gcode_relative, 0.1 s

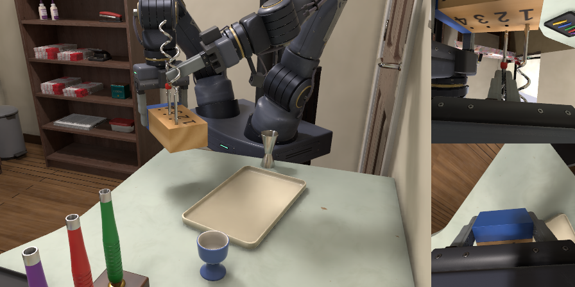R 453 205 948, 0 0 -100, -99 15 0, 80. L 476 302 1065, 81 -40 -42, 44 90 0, 5. Camera 808 924 1216, -53 -76 -39, -82 57 0

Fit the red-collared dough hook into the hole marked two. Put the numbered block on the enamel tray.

T1 G91 G1 X0.0 Y0.0 Z0.0 A0.0 B0.0 C0.0 S69.9
T2 G91 G1 X-0.4 Y0.0 Z-1.6 A0.0 B0.0 C0.0 S0.1
